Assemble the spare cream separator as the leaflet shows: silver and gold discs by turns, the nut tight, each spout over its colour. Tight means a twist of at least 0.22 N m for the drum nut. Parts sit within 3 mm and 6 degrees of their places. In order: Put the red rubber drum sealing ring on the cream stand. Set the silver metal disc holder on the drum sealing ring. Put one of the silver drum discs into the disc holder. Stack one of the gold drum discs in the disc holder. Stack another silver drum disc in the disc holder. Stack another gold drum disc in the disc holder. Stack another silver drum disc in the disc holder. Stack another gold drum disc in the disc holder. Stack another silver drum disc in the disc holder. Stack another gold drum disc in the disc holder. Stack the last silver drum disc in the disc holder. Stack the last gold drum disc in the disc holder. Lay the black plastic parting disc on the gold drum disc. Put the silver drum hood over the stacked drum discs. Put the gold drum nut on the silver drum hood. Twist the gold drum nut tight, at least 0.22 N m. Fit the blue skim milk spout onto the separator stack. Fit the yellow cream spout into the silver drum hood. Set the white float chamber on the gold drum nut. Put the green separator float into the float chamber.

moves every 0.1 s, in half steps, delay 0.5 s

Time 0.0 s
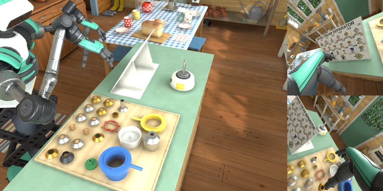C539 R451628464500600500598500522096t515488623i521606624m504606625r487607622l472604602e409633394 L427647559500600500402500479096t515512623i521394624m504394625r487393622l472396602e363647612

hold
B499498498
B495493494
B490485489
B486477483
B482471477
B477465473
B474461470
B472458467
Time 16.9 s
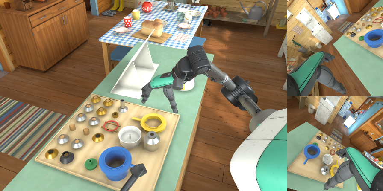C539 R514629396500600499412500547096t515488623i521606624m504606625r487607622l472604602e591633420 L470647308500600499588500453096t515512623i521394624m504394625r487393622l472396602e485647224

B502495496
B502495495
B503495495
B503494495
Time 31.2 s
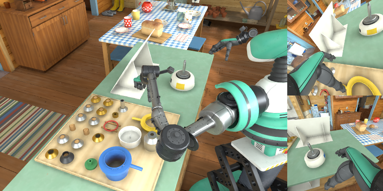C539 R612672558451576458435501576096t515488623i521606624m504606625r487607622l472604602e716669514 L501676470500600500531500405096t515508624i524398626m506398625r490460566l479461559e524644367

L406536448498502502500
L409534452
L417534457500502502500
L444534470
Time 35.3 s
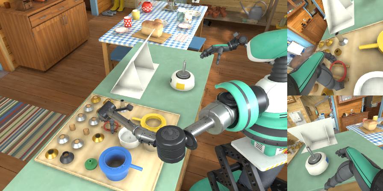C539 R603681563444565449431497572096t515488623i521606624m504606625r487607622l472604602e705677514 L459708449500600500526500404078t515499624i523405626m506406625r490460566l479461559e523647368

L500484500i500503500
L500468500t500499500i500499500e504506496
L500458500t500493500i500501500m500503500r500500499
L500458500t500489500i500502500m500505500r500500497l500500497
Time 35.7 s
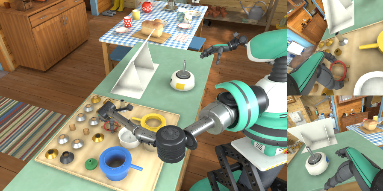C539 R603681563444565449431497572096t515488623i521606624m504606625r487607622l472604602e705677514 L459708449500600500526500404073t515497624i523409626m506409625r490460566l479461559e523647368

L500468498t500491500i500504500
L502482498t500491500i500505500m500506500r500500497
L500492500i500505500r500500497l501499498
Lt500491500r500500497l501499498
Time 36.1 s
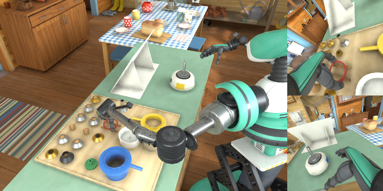C539 R603681563444565449431497572096t515488623i521606624m504606625r487607622l472604602e705677514 L459703449500600500526500404073t515498624i523410626m506410625r490460566l479461559e524647368

Lt500491500i500505500m500505499r500500497l501499498
Lt500493500i500505500m500505500r500500497l500500498
Lt500493500i500505500m500505500l500500498
Lt500498500r500500506l500501506
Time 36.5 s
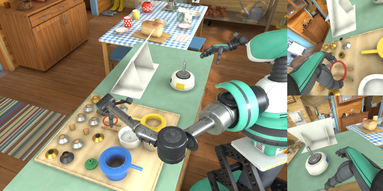C539 R603681563444565449431497572096t515488623i521606624m504606625r487607622l472604602e705677514 L459698449500600500526500404070t515495624i524411625m506411625r490460563l479461556e524647367

Lt500497500i500505500m500505500
Lt500497500i500505500m500505500
Li500505500m500505500
Lt500497500i500505500m500505500
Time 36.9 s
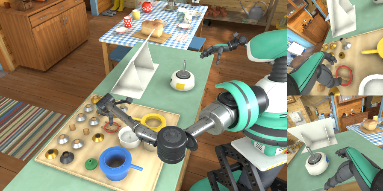C539 R603681563444565449431497572096t515488623i521606624m504606625r487607622l472604602e705677514 L459698449500600500526500404050t515484624i523418626m506418625r490460559l479460553e524647367

Lt500497500i500505500m500504500
Lt500497500i500506500m500504500
Lt500496500i500506500m500504500
Lt500496500i500506500m500504500
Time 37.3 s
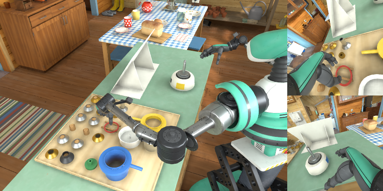C539 R603681563444565449431497572096t515488623i521606624m504606625r487607622l472604602e705677514 L459698449500600500526500404041t515480624i523424626m506425625r490460566l479461560e524647367

Lt500496500i500506500m500504500
Lt500496500i500506500m500504500
Lt500496500i500506500m500504500
Lt500496500i500506500m500504500
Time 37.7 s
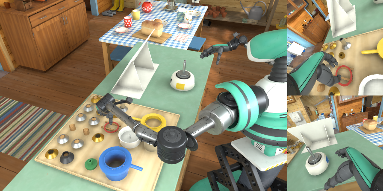C539 R603681563444565449431497572096t515488623i521606624m504606625r487607622l472604602e705677514 L459698449500600500526500404031t515476624i523430626m506430625r490460566l479461560e524647367

Lt500496500i500506500m500504500
Lt500496500i500506500m500504500
Lt500496500i500506500m500505500
Lt500495500i500506499m500505500
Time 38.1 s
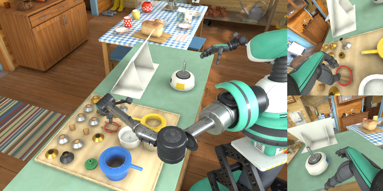C539 R603681563444565449431497572096t515488623i521606624m504606625r487607622l472604602e705677514 L459698449500600500526500404020t515472624i523438626m506435625r490460566l479461560e524647367

Lt500495500m500505500
L502498502t500495500m500505500
L513492511t500495500m500505500
L528484524t499495500m500504500
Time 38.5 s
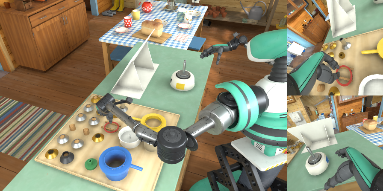C539 R603681563444565449431497572096t515488623i521606624m504606625r487607622l472604602e705677514 L459698449500600500526500404011t515467624i524444626m506439625r490460566l479461560e524647367

L547476543500502500500t500496499i500502500m500501500
L564474560t501492497i499504499m500503498r500500498l500500498
L575472571498502500500t501491497m500504498r500500497l500500497
L579472573498502500500l501500497
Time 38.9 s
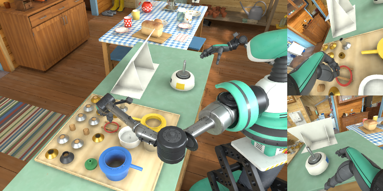C539 R603681563444565449431497572096t515488623i521606624m504606625r487607622l472604602e705677514 L460697449500600500526500404000t515461625i524450625m506446625r490460566l479461560e524647367

L579472575500502500500i499504498r500500497l501500497e487500517
L579474575500504500500r500500497e482502525
L579474575l500500498e478502532
L581472577r500500497l500500498
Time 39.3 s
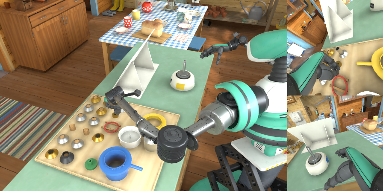C539 R603681563444565449431497572096t515488623i521606624m504606625r487607622l472604602e705677514 L470693459500600500525500403000t515458624i524450625m506449625r490460565l479461559e524646367

L581474575500502500500l500500498
L581474575r499499497l500499498
L581474575500502500500l500499498
L579474575500502500500
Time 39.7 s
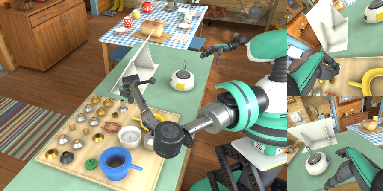C539 R603681563444565449431497572096t515488623i521606624m504606625r487607622l472604602e705677514 L487687474499600499524499403000t515457624i524450625m507449625r491460561l479461555e521645371

L579474575500504502500r500499499l500499499
L581474575r500498499l500499499
L581474575l500499499
L579474575500502500500
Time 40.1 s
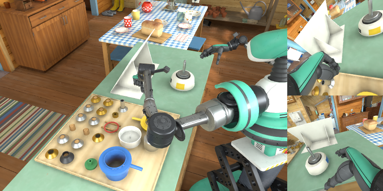C539 R603681563444565449431497572096t515488623i521606624m504606625r487607622l472604602e705677514 L503682489499600499523499403000t515457624i524450625m507449625r490460558l479460553e516645381

L579474575r500499499e495486603
L579474575498502500500
L581474573500502502500
R500500500 L581474573500502502500
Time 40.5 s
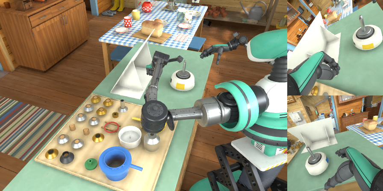C539 R603681563444565449431497572096t515488623i521606624m504606625r487607622l472604602e705677514 L520677504498600498521499402000t515457624i524450625m507449625r490458556l478459551e510644397

L579474575500502500500
L579476575500502500500e533478598
L579482573
L573492567502502502500
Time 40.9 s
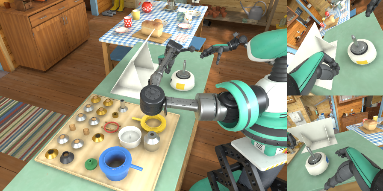C539 R603681563444565449431497572096t515488623i521606624m504606625r487607622l472604602e705677514 L536671520498600497520498402000t515457624i524450625m507449625r490457556l478458551e509642417

L549518545
L523542521
L508560503500502500500t501492497
L504580498
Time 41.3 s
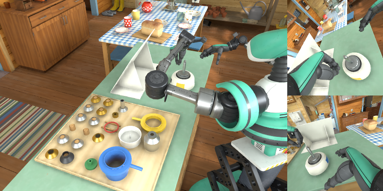C539 R602681563444565449431497572096t515488623i521606624m504606625r487607622l472604602e705677514 L553667535498600497518497402000t515457624i524450625m507449625r490457556l478458551e514639439

L504602496
L499506508498500500500
L499506508500500500500i501497502
L498506506
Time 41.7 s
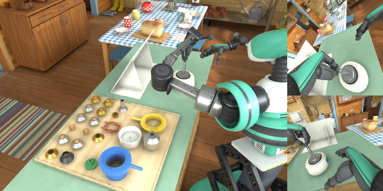C539 R603681563444565449431497572096t515488623i521606624m504606625r487607622l472604602e705677514 L561667543497600499518500402000t514459625i523454623m507450625r490457556l478458551e520638450

Li499503500
hold
hold
L498506500
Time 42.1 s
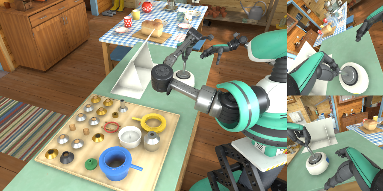C539 R603682562444565449431497572096t515488623i521606624m504606625r487607622l472604602e705677514 L562667545497600501517502402000t513460624i523453624m506450624r490457556l478458551e520639451

L496504498
L496502498
hold
hold
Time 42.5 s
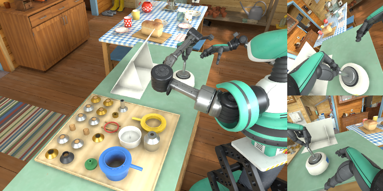C539 R603681563444565449431497572096t515488623i521606624m504606625r487607622l472604602e705677514 L562667545497600502517502402000t513460624i523453624m506450625r490457556l478458551e520639451

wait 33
L492490495t502493498i500501500m500501500
L481480483t501509502i503486503m501485503r500501502l500501501
L459490461500502500500t501534503i503462504m502462503r500502506l501502506
L438508438500504498500t500543501i501450500m500453500r500502509l501502505
L423520423500504498500t500540498i500459498m499467499l501501507e459514402
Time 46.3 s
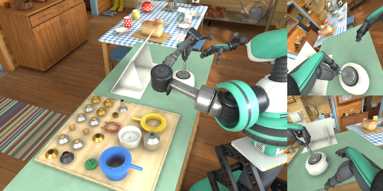C539 R603681563444565449431497572096t515488623i521606624m504606625r487607622l472604602e705677514 L562667544497600502517502402000t514459624i523453625m506450625r490457556l478458551e520639450

L417522419500504498500i498478496m498482497r500501504e465510392
L419524419498504498500i498489497r500500502l500500502
L419526419498504498500l500500501
L419522421498504500500
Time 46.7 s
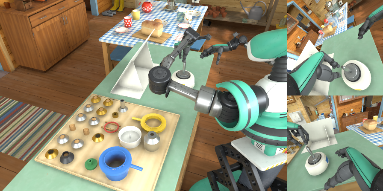C539 R603681563444565449431497572096t515488623i521606624m504606625r487607622l472604602e705677514 L556665539497600502517502401035t515478628i526431629m508425629r490459560l479460554e518639446

L417522419498504500500
L417522419498504498500
L417524419498504498500
L419524421500504500500
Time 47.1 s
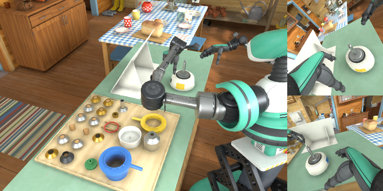C539 R603681563444565449431497572096t515488623i521606624m504606625r487607622l472604602e705677514 L539670523498600502514502401093t515508624i523402627m506398626r490460565l479461559e510642425

L419524421500504500500
L419524419498504498500
L417522419498504498500
L417524419e526500444
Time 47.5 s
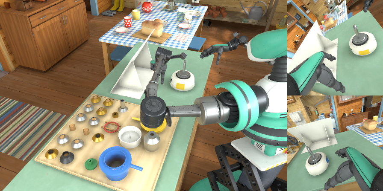C539 R603681563444565449431497572096t515488623i521606624m504606625r487607622l472604602e705677514 L521675507498600501511501401094t515509624i523401626m506398625r490460566l479461560e509644403

L417524419500504500500e525504452
L419522421500504500500e522504463
L419524419498504500500e518500471
L419526419498504500500e516504475
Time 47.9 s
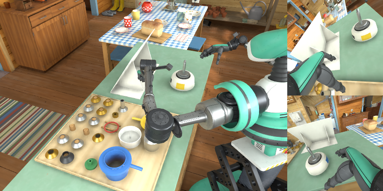C539 R603681563444565449431497572096t515488623i521606624m504606625r487607622l472604602e705677514 L504680490499600501508501400094t515509624i523401626m506398625r490460566l479461560e514643385

L417524419498504500500
L417522421498504500500
L419524419498504498500
L423522423500504500500
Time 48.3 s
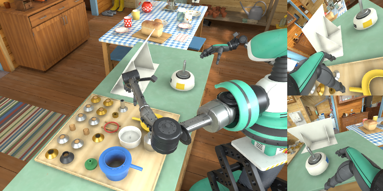C539 R603681563444565449431497572096t515488623i521606624m504606625r487607622l472604602e705676514 L487685474499600501505501400094t515509624i523401626m506398625r490460566l479461560e519644374

L429522430500504500500
L449526451
L470528472498502500500
L489520489
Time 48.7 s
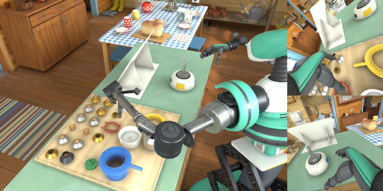C539 R603681563444565449431497572096t515488623i521606624m504606625r487607622l472604602e705677514 L470690458500600500502500400094t515509624i523401626m506398625r490460566l479461560e522644370

hold
hold
L500498500
hold
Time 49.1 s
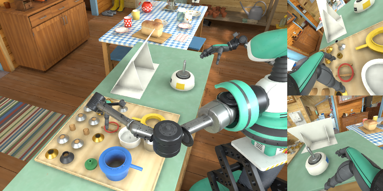C539 R603681563444565449431497572096t515488623i521606624m504606625r487607622l472604602e705677514 L458694446501600501500501400094t515509624i523401626m506398625r490460566l479461560e521645372

hold
L508512503500504500500
L518526507500510500500
L520538507500512500500
L516540507500510500500
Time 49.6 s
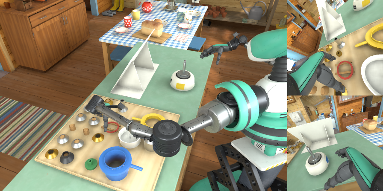C539 R603681563444565449431497572096t515488623i521606624m504606625r487607622l472604602e705677514 L456697445500600500500500400094t515509624i523401626m506398625r490460566l479461560e520645372

L510536503500506500500
L504528502
L502516500
L500506500
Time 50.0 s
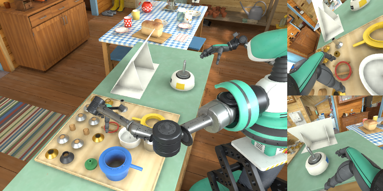C539 R603681563444565449431497572096t515488623i521606624m504606625r487607622l472604602e705677514 L458701446500600500495500400094t515509624i523401626m506398625r490460566l479461560e520645372

hold
hold
Lt500497500i501497499m500503500
Lt500491500i501503499m500508500
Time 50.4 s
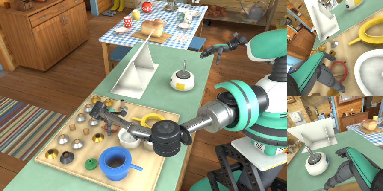C539 R602681563444565449431497572096t515488623i521606624m504606625r487607622l472604602e705677514 L460707447500600500492500400094t515509624i523401626m506398625r490460566l479461560e520646373

Lt500488500i501506499m500512500
Lt500488500i500507499m500512500
Lt500488500i500508499m500512500
Lt500499500i500511500m500502500
L500498498t500498500i500505500
L500492498t500492500i500499500m500501499l500500499
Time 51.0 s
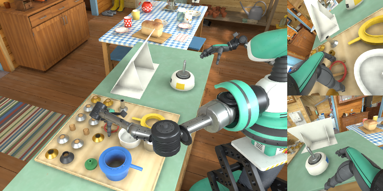C539 R603681563444565449431497572096t515488623i521606624m504606625r487607622l472604602e705677514 L460708447500600500492500400088t515505624i524402627m506401625r490460566l479461560e520646373

L500484500t501485500i499499500m500504499r500500497l500500497
L500468500t501487500i499501500l501500497
L500458500t501490500i499505500m500506500r500500497e500504498
L502458500m500507500r500500497l501499498
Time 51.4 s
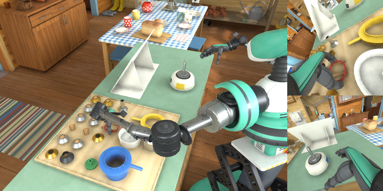C539 R603681563444565449431497572096t515488623i521606624m504606625r487607622l472604602e705677514 L460708447500600500492500400071t515497624i524411625m506411626r490460566l479461560e520646373

L502466500l500500498
L500482500
L500494500r500500497l500500498
hold
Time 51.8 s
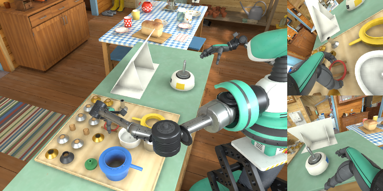C539 R603681563444565449431497572096t515488623i521606624m504606625r487607622l472604602e705677514 L460705447500600500492500400070t515494624i524409625m506410625r490460564l479461557e520645373

hold
L513492511t499490501r500499498l500499498
L526482526
L547476547500498500500
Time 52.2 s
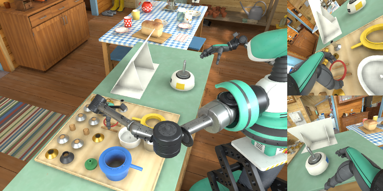C539 R603681563444565449431497572096t515488623i521606624m504606625r487607622l472604602e705677514 L460698446500600500492500400070t515495624i523410625m506410625r490460561l479460555e521646372

L564474562500496500500t500489500i500504501m500505500r499499499l500499499
L575472571500494500500
L579472575500494500500
L579472577500494500500t501490499m500506499r500499499
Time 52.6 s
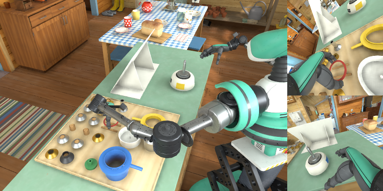C539 R602681563444565449431497572096t515488623i521606624m504606625r487607622l472604602e705677514 L461697447500600500492500400070t515495624i523410625m506411625r490459558l479460553e521646372

L579472577500494500500
R500500500 L579470577500494500500e484504525
L579470577502494500500
L579470577502494500500
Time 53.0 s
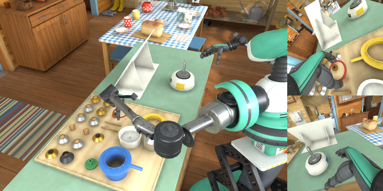C539 R603681563444565449431497572096t515488623i521606624m504606625r487607622l472604602e705677514 L473692459500600499494499400070t515495625i524409626m506410625r490458557l478459551e521644371

L581474577
L579472577500496500500
L579472577500494500500
L579472577500494500500
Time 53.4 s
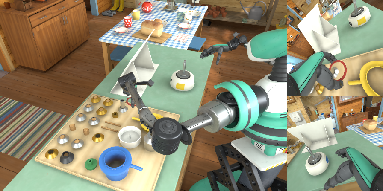C539 R603681563444565449431497572096t515488623i521606624m504606625r487607622l472604602e705676514 L489687474500600499499499400070t515495624i524410626m506410625r490458556l478458551e519644374

L579472577500494500500
L577472575502494500500
L577472575502494500500
L579472575500494500500e493490601
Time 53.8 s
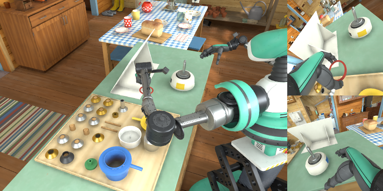C539 R602681563444565449431497572096t515488623i521606624m504606625r487607622l472604602e705676514 L504682488500600499501499400070t515495624i524410626m506410625r490458556l478458551e515644384

L579470577500494500500
L579470577500494502500
L579474577500494500500
L579472577502494500500
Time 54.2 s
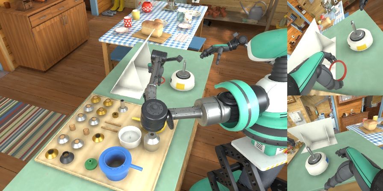C539 R602681563444565449431497572096t515488623i521606624m504606625r487607622l472604602e705676514 L522675506500600499507499400070t515495624i524410626m506410625r490458556l478458551e510644400

L577474575502496500500e531478598
L577482573500496502500
L573494567500494502500
L551518547
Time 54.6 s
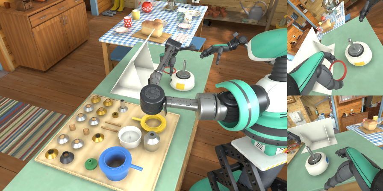C539 R603681563444565449431497572096t515488623i521606624m504606625r487607622l472604602e705676514 L539669521500600498511498401070t515495624i524410626m506410625r490458556l478458551e510642421

L524540523
L504554506
L500556500
L500556498
